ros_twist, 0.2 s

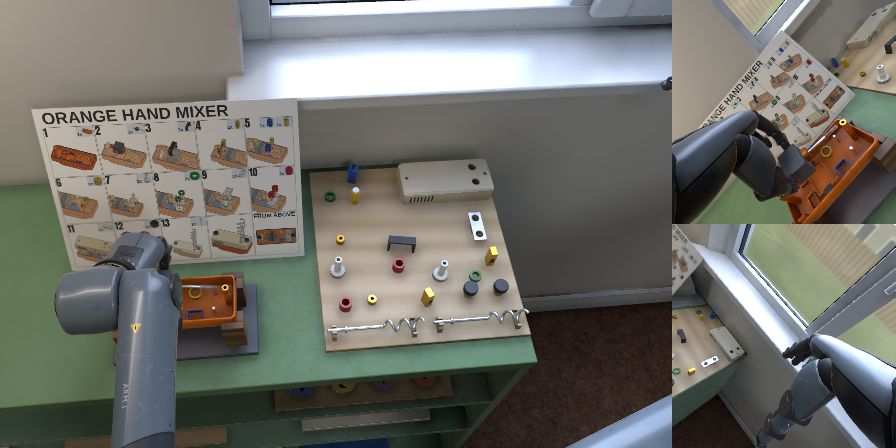R 421 -331 404, 0 0 -100, 100 0 0, 96, tips 17 -13 122, 29 106 123, 6 107 125, -18 107 121. L 595 431 170, 14 4 -99, -86 50 -10, 23, tips 16 -19 123, 26 -71 125, 6 -45 63, -14 -42 56. Camera 104 381 1011, 48 -24 -84, -41 -91 4

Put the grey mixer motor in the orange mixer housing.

right_twist: {linear: {x: 0.000, y: 0.000, z: 0.000}, angular: {x: 0.00, y: 0.00, z: 0.00}}
right_gripper: {position: 0.096}
right_thumb: {thumb_x: 0.000, thumb_y: 0.000, thumb_z: 0.000}
right_index: {index_x: 0.000, index_y: 0.000, index_z: 0.000}
right_middle: {middle_x: 0.000, middle_y: 0.000, middle_z: 0.000}
right_ring: {ring_x: 0.000, ring_y: 0.000, ring_z: 0.000}
left_twist: {linear: {x: -0.006, y: -0.003, z: -0.008}, angular: {x: 0.01, y: -0.02, z: 0.17}}
left_gripper: {position: 0.008}
left_thumb: {thumb_x: 0.000, thumb_y: 0.000, thumb_z: 0.000}
left_index: {index_x: 0.000, index_y: 0.000, index_z: 0.000}
left_middle: {middle_x: 0.000, middle_y: 0.000, middle_z: 0.000}
left_ring: {ring_x: 0.000, ring_y: 0.000, ring_z: 0.000}
